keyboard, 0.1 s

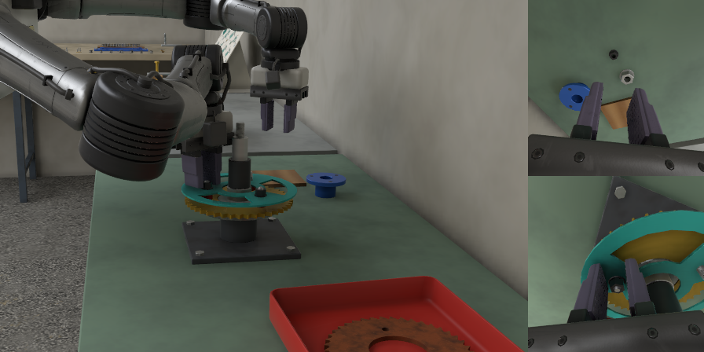R -90 309 1099, 5 100 -5, 75 0 66, 23. L 33 256 1288, 0 100 0, -95 0 32, 30. Base. Camera 418, 1 27 96, 100 -3 0

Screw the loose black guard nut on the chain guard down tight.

R> a1 s1 q6 z6
